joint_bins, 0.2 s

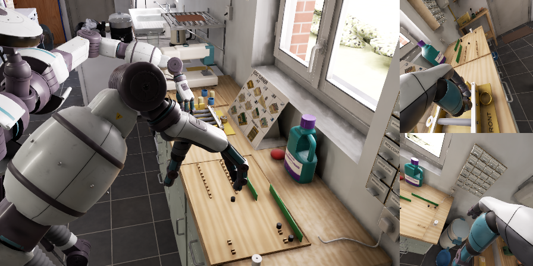R joints 97 73 -46 112 78 -94 34, 621 -423 479, 0 0 -100, 100 0 0, 119, tips 21 -14 152, 30 130 154, 6 130 155. L joints 116 86 -114 93 124 -53 -66, 585 563 111, 2 0 -100, -55 83 -1, 7, tips 22 -42 153, 30 -70 154, 6 -70 154. Torso joints 522. Base. Camera 587 -962 922, 4 85 -52, 100 -4 1

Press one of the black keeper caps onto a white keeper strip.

128 128 128 128 128 128 128 255 128 128 128 128 128 128 128 128 128 122 126 134 103 143 100 87 0 128 128 128 128 128 128 128 128 128 128 128 128 128
